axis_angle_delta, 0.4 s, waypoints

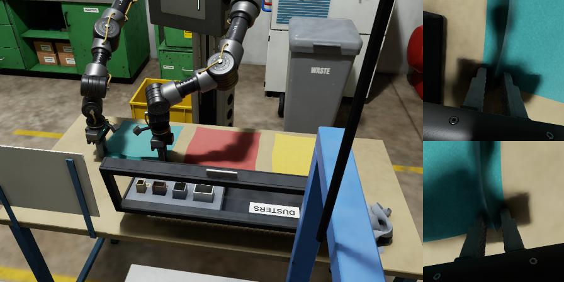R 609 -90 13, 0 0 -100, 94 35 0, 21. L 526 142 13, 0 0 -100, -94 -35 0, 20. Base. Camera 1362 828 884, -70 -40 -60, -49 87 0

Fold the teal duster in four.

right position: -0.5 -0.1 -0.3; rotation: -0.65 0.12 0.75 0.3; gripper: 1.3
left position: -0.4 -0.1 -0.4; rotation: 0.90 -0.37 0.23 0.1; gripper: 1.4
base: 0.0 0.0 0.0
